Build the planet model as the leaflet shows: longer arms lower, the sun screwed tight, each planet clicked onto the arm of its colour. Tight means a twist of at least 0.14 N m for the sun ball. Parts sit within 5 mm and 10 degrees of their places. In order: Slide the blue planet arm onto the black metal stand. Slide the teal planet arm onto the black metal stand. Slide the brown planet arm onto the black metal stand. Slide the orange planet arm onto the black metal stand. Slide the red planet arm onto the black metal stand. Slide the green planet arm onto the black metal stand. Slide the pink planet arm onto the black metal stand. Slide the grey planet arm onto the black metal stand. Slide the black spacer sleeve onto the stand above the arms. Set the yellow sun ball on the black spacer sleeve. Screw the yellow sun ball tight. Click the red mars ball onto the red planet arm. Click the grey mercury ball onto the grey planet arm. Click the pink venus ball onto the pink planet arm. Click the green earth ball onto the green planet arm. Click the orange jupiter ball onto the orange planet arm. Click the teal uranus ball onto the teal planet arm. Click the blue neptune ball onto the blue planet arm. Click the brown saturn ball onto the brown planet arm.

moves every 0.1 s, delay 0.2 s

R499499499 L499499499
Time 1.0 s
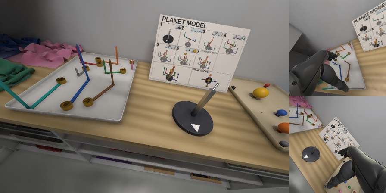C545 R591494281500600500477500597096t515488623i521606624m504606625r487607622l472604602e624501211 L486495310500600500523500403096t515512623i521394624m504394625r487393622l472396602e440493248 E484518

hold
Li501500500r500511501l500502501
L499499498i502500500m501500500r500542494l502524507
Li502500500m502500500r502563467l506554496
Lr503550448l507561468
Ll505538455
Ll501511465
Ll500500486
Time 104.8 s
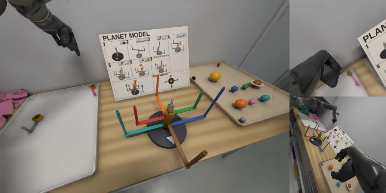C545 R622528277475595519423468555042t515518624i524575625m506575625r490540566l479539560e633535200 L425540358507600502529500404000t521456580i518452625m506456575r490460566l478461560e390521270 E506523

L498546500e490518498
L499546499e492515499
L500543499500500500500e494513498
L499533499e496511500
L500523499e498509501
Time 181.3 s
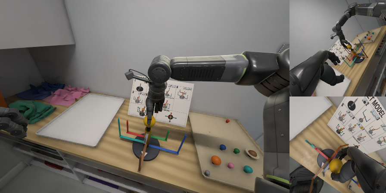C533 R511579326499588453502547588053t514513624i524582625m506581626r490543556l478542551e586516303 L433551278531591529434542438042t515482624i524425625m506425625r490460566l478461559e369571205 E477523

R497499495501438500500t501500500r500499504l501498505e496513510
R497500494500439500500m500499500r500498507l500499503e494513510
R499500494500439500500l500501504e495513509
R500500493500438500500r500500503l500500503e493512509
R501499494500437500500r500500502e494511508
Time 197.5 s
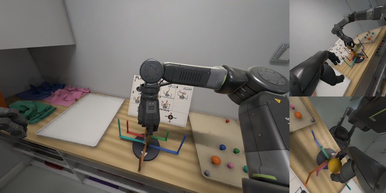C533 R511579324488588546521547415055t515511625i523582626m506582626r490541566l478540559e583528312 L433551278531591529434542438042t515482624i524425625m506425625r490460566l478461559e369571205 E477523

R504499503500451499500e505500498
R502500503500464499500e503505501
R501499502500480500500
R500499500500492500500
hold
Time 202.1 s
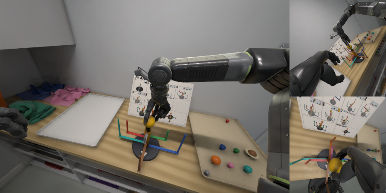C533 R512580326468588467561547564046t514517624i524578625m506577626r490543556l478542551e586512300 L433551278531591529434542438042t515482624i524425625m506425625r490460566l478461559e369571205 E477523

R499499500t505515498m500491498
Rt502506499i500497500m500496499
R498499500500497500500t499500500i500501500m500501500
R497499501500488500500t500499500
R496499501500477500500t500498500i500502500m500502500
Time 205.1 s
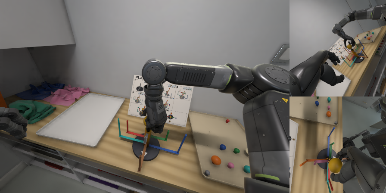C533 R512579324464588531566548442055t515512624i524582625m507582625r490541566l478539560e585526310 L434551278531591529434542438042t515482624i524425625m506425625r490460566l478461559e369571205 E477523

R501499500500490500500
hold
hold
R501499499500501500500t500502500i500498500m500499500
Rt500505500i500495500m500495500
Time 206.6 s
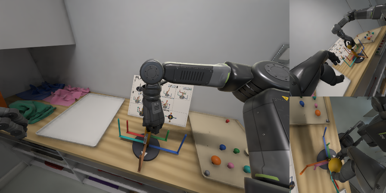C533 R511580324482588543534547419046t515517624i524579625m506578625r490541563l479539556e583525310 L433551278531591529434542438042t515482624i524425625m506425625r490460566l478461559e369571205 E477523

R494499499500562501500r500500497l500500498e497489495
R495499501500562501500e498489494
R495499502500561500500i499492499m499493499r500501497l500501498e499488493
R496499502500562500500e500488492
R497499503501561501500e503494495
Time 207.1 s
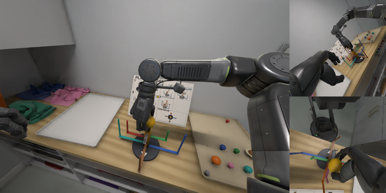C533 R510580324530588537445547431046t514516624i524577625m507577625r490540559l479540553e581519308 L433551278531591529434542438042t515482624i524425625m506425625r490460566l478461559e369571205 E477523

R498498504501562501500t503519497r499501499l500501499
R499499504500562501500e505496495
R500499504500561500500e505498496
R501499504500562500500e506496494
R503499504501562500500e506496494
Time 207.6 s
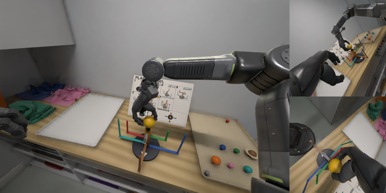C533 R510580325546588492413547515046t513515624i524576625m506576625r490542556l478541551e582515305 L433551278531591529434542438042t515482624i524425625m506425625r490460566l478461559e369571205 E477523

R504499503501562500500t506519497r500501499e505494493
R504499502500561500500e505497496
R505499500500561500500e503495495
R505499499500562500500e503498497
R505499498500562499500e500495496
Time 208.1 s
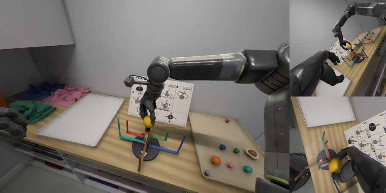C533 R510580326515588455470547583045t512516624i524576625m506577625r490543556l478542551e585513302 L433551278531591529434542438042t515482624i524425625m506425625r490460566l478461559e369571205 E477523

R504499497500559499500e500499499
R503499496500551500500e498498499
R502499497500537500500
R501499498500521500500t507518497i499491499
hold
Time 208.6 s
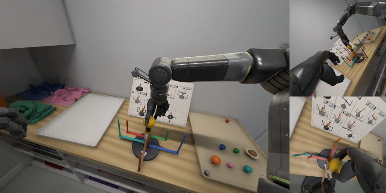C533 R512580326472588462552547571045t513517624i524578625m506578625r490543556l478542551e586512300 L433551278531591529434542438042t515482624i524425625m506425625r490460566l478461559e369571205 E477523

hold
hold
R500499500500500500500
hold
hold
hold
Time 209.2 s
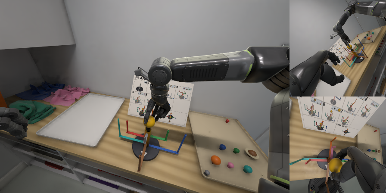C533 R512580326467588466561547564045t514517624i524578626m506577625r490543556l478542551e585511300 L433551278531591529434542438042t515482624i524425625m506425625r490460566l478461559e369571205 E477523

R499499500500499500500t503511499i499494500m500495499
R498499500500497500500t501502500i500499500m500499500e501507505
R497500500500487500500t500499500i500501500m500501500e503513509
R497500501500475500500t500498500i500501500m500501500
R495500501500458500500t500498500i500502500m500502500
R495499501500446500500t500497500i500502500m500502500e503515509
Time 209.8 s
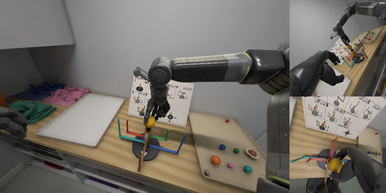C533 R511580326471588463554547570049t514516624i524580626m505579626r490543556l478542551e586513301 L433551278531591529434542438042t515482624i524425625m506425625r490460566l478461559e369571205 E477523

R495499500500440500500t500497500i500503500m500503500e503517510
R496499499500438500500i500501500e501516510
R496499497501438500500m501500500r500498503l500499501e498513509
R496499496501439500500t501499500r500498506l500498505e497513509
R496499495500437500500r500498506l500499504e496514510
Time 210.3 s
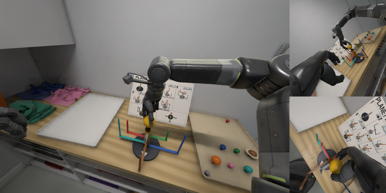C533 R510580326514588455475547584055t514512625i524582626m505583626r490543556l478542551e587520305 L433551278531591529434542438042t515482624i524425625m506425625r490460566l478461559e369571205 E477523

R497499495500438500500r500500503l500499503e495510508
R498499494500438500500r500500502l501498503
R500500493500439500500r500500502l501499503
R501499493500439500500r500500502
R502499494500438500500r500500502e495512508
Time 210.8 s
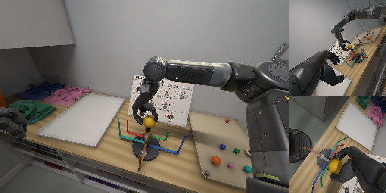C533 R510580325546588491414547518055t515511625i524582626m506582626r490540563l478538557e585525309 L434551278531591529434542438042t515482624i524425625m506425625r490460566l478461559e369571205 E477523

R503499494500438500500r500500502l500500502e495513508
R505500494500438500500e495512507
R506500495500438500500r500500501e497505503
R506499496500437500500e498496499
R507499498500438499500e500495498
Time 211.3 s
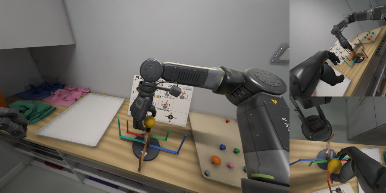C533 R510580324530588536442547433055t515511625i524582626m506582626r490540566l478539560e582530313 L433551278531591529434542438042t515482624i524425625m506425625r490460566l478461559e369571205 E477523

R507498499500439499500e502492496
R507500500500439499500e502497498
R506499502500439500500e505495496
R506500503500438500500e505498497
R505499504500440499500e505500498
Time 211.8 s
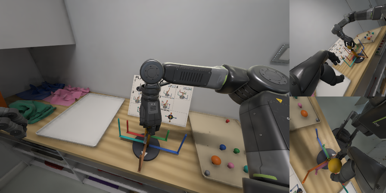C533 R511580324483588545531548418055t515511625i524582626m506582626r490540566l478539560e583528312 L434551278531591529434542438042t515482624i524425625m506425625r490460566l478461559e369571205 E477523

R503499503500450499500e504506501
R502499502500464500500
R501499501500480500500
R501499500500492500500
hold
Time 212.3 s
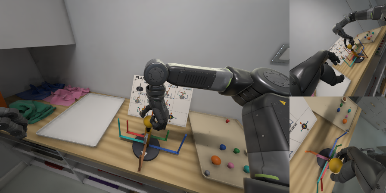C533 R512580325456588517582547468055t515511625i524582626m506582626r490540566l478539560e586529311 L433551278531591529434542438042t515482624i524425625m506425625r490460566l478461559e369571205 E477523

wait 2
Rt500505500i500496500m500494500
hold
R501499499500501500500t500505500i500499500m500498500
R500498499500503500500t500504500i500501500m500500499
R499498498500512500500t500502500i500498500m500497499
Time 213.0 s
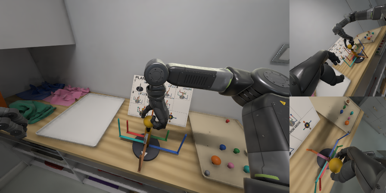C533 R512580325456588516583547471050t515515625i524580626m506579626r490540566l478539560e586529311 L433551278531591529434542438042t515482624i524425625m506425625r490460566l478461559e369571205 E477523

R499499497500524500500t501508499i499493499m500493498r500500498l501501498
R498499495500541500500t501514498i499489499m500489498r500500497
R497499495500554500500t501516497i499490498m500489498l501500497e494492499
R496499495500561501500t501517497i499490499r500500497l501500497e493493499
R495499496500562501500m500490498r500500497e494492498
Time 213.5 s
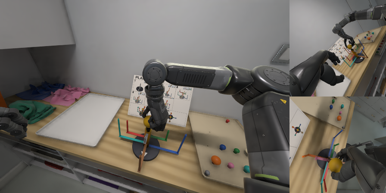C533 R511580324463588529570547446047t515517625i524579626m506578625r490540564l479539558e584527311 L433551278531591529434542438042t515482624i524425625m506425625r490460566l478461559e369571205 E477523

R494498497500563501500r500500497l500500498e495490497
R494498499500563500500r500500497l500500498e495490497
R494498500500562500500
R495499501500563501500r500501497l500501498
R495498502500563501500
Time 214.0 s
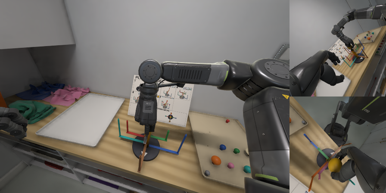C533 R511580324508588547486547413046t516516625i524578626m506577625r490540560l479539554e581523310 L433551278531591529434542438042t515482624i524425625m506425625r490460566l478461559e369571205 E477523

R496498502500563501500
R497498503501562501500t501519497m500492498r500501499l500501499
R498498504501560501500e504492493
R499498503500551500500e504499498
R499498502500540501500t504519497i499493499r499501499l500501499
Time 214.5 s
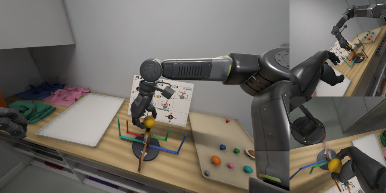C533 R510580325545588515417547471046t514515625i524577626m506576625r490541557l479541552e581516305 L433551278531591529434542438042t515482624i524425625m506425625r490460566l478461559e369571205 E477523

R499498501501531500500
R500498501501526500500
R500498500500525500500e503502500
R500498500500525500500
R500498500500525500500t506520497r500501500e503501499
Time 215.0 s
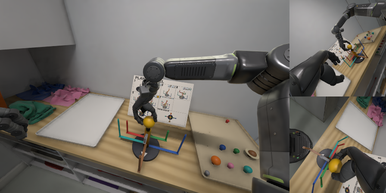C533 R510580326544588484417547531046t513515625i524577626m506576625r490542556l478542551e582514304 L433551278531591529434542438042t515482624i524425625m506425625r490460566l478461559e369571205 E477523

R500498500501525500500
R500498500501524500500e502498497
R500498500500525500500e503502500
R501498500500525500500
R501498499500525500500
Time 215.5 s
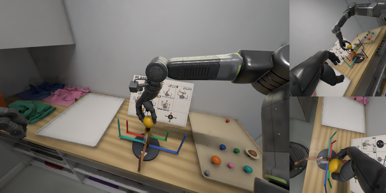C533 R510580326533588467438547563046t513515625i524577626m506576625r490543556l478542551e584513302 L433551278530591529434542438042t515482624i524425625m506425625r490460566l478461559e369571205 E477523

R501498499501525500500
R500498499501525500500e500496497
R501498499500525500500t507519497m499492498e502503502
R501499499500525500500
R501499499500525500500t509519497m500491498e500499499
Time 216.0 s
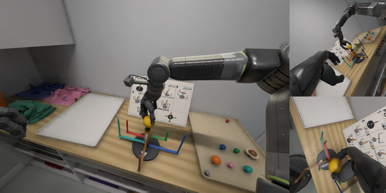C533 R510580326515588456470547583046t513516625i524577626m506577626r490543556l478542551e585512301 L433551278531591529434542438042t515482624i524425625m506425625r490460566l478461559e369571205 E477523

R501498499500524499500
R501498499500519499500
R500498499500513500500t511519497
R500499499500495500500
hold
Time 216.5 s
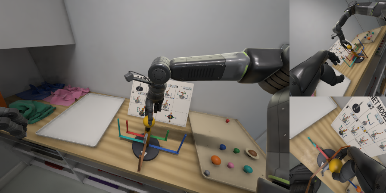C533 R511580326497588453505547588046t512516624i524577626m506578626r490543556l478542551e585512300 L433551278531591529434542438042t515482624i524425625m506425625r490460566l478461559e369571205 E477523

R499499499
hold
hold
Rt505511498i499496499m500495499
R499498499t500501500i500499500m500499500
Rt500499500i500501500m500501500
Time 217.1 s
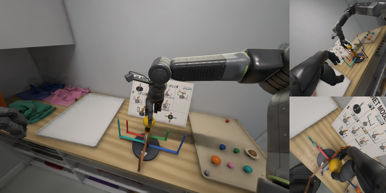C533 R511580326499588453501547588047t514516625i524578626m506577626r490543556l478542551e585512301 L433551278531591529434542438042t515482624i524425625m506425625r490460566l478461559e369571205 E477523

R499497499t501499500i500502500m500502500
R500492501501498500500t501498500i500502500m500502500
R501485503502496500500t501498500i500503500m500502500
R501479501507488500500t500494500i500506500m500506500r500499502l500499501
R500476497511480501500t500495500i500504500m500504500r500498506l501498505
R500475494513476502500t501497500r500499504l500499503
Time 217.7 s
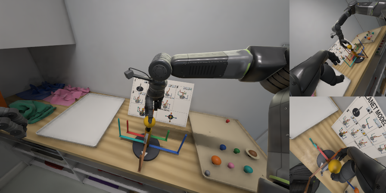C533 R511576327500589455498545589053t514513625i524581626m506581626r490543556l478542551e586511300 L434551278531591529434542438042t515482624i524425625m506425625r490460566l478461559e369571205 E477523

R500476494513477503500r500497504l501499505
R501481495510481503500r500498504l501499504
R501487496507487503500
R501493498503493502500l500499502
Rr500501502
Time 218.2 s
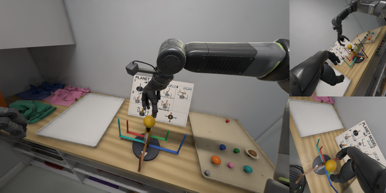C533 R511566326510596476463526589060t515509625i524584626m506584626r490539564l479539558e591510295 L433551278531591529434542438042t515482624i524425625m506425625r490460566l478461559e369571205 E477523

Rl500500501
hold
L501499499
R505500501501501500500t500505500i500495500m500494500
R512502503501503500500t500511500i500490500m500488500e509507499
R525505507501507500500t500511500i500488500m500487500e519513497
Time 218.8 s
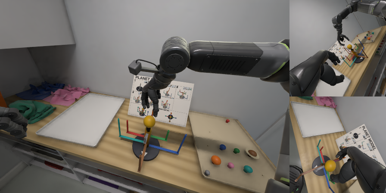C533 R511565326510597477460525588060t515509625i524584626m506584626r490540566l478539559e593511295 L433551278531591529434542438042t515482624i524425625m506425625r490460566l478461559e369571205 E477523

R538508511501511501500t500511500i500489500m500494500
R548511514502514501500t500503500m500495500
R553513516503515501500t500503500
R555513517503515500500t500501499i500498499m500497499
R555513517503515500500t500508498i499496499m500495498r500500499l501500499
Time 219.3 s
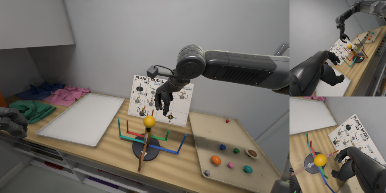C533 R527569331505598479474522594032t515522625i524569626m506570626r490540566l478539559e604518292 L433551278531591529434542438042t515482624i524425625m506425625r490460566l478461559e369571205 E477523

R556513517502516499500t500501500i500499500m500499500r500500501l501500500e531540486
R556513517502516499500t500505499i500498499m500498499r500500499l500500499
R556513517502516499500t500499501i500502501m500502501r500500501l500500501
R555513517503516499500i500502500
R555513517503516499500
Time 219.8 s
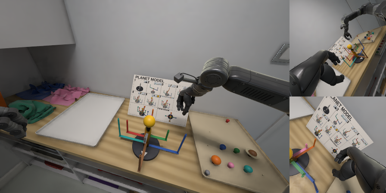C533 R554576340499598482500518598024t515527624i524565625m506566625r490540566l479539559e620536284 L434551278531591529434542438042t515482624i524425625m506425625r490460566l478461559e369571205 E477523

R556513517503516499500i500501500
R556513517503516498500
R555513517503516498500
R555512517502516498500
R555512517502516498500
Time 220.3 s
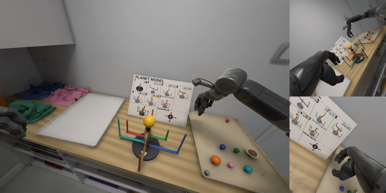C533 R581583349495599487527513595028t515525625i524568625m506568626r490540567l479539560e628557277 L433551278531591529434542438042t515482624i524425625m506425625r490460566l478461559e369571205 E477523

R554512517502516498500e502516493
R555513518503516498500e502511493
R555512518503516498500
R556512517503516497500
R555512517502516497500
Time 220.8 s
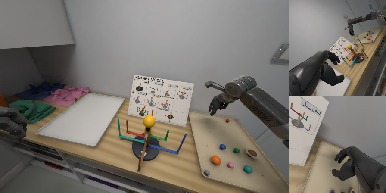C533 R608590357494600492552510585028t515525625i523568625m506568626r490540567l479539560e629568273 L433551278531591529434542438042t515482624i524425625m506425625r490460566l478461559e369571205 E477523

R555512518502516497500
R555512518503516497500
R555511518503516497500
R554512518502516497500
R555511518502516497500
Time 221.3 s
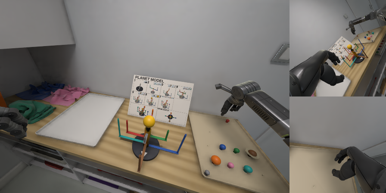C533 R636598366496600496574505568028t515525625i523568625m506568626r490540567l479539560e629567274 L433551278530591529434542438042t515482624i524425625m506425625r490460566l478461559e369571205 E477523

R551512516502515497500
R547513515502514497500
R535514513502510497500
R517514508502505498500
R504511504
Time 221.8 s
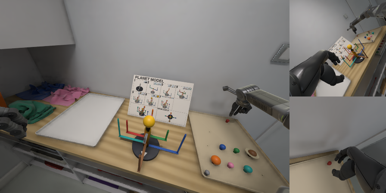C533 R661606374499600498588502547028t515525625i523568625m506568626r490540567l479539560e623550284 L433551278530591529434542438042t515482624i524425625m506425625r490460566l478461559e369571205 E477523

hold
hold
hold
R499498499
hold
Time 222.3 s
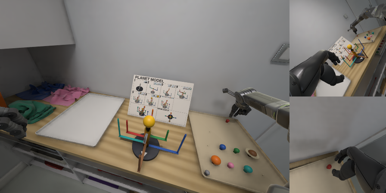C533 R664610375500600500589500545028t515525625i523568625m506568626r490540567l479539560e620549289 L433551278530591529434542438042t515482624i524425625m506425625r490460566l478461559e369571205 E477523

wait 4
R499498499
hold
R499498499
R499498499
hold
hold
R499505500
R500513501
R500522502
R500525502501501500500
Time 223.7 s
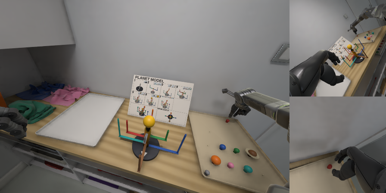C533 R664612376500600500589500545028t515525625i523568625m506568626r490540567l479539560e620549289 L433551278530591529434542438042t515482624i524425625m506425625r490460566l478461559e369571205 E477523

R499522500
R500515499
R500507499
hold
hold
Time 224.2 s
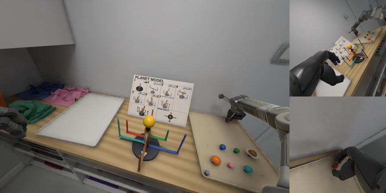C533 R664622376500600500590500544028t515525625i523568625m506568626r490540567l479539560e617551293 L433551278530591529434542438042t515482624i524425625m506425625r490460566l478461559e369571205 E477523

hold
Rt500506500i500495500m500494500
hold
Rt500506500i500495500m500494500
Rt500505500i500495500m500494500
Rt500505500i500495500m500494500
Rt499500500i500494500m500499499
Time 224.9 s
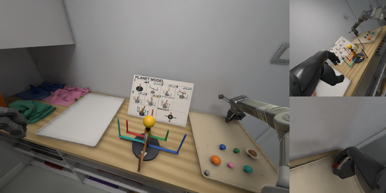C533 R664623376500600500590500544017t515531625i524563625m506562626r490540567l479539560e617552293 L433551278530591529434542438042t515482624i524425625m506425625r490460566l478461559e369571205 E477523

Ri500494500
Rt500506498i500498499m500496498r500500499
Rt501514496i499497498m500493498r500500498l500500498
Rt502514496r500500497l501500497
Rt502514496i499496498m500493498r500500497
